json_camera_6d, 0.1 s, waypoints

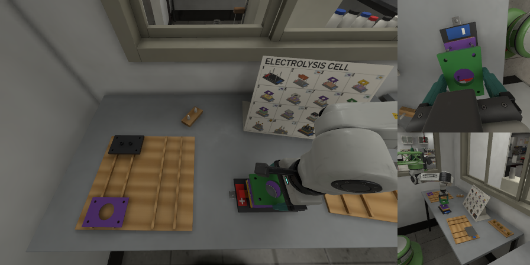R 218 160 388, 0 52 85, 0 85 -52, 83. Base. Camera 529, 0 -52 -85
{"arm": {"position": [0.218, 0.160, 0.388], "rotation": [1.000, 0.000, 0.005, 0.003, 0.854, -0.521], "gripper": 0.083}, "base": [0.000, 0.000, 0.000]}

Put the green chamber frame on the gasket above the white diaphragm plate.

{"arm": {"position": [0.231, 0.163, 0.387], "rotation": [1.000, 0.004, -0.007, -0.007, 0.850, -0.527], "gripper": 0.074}, "base": [0.000, -0.001, 0.000]}
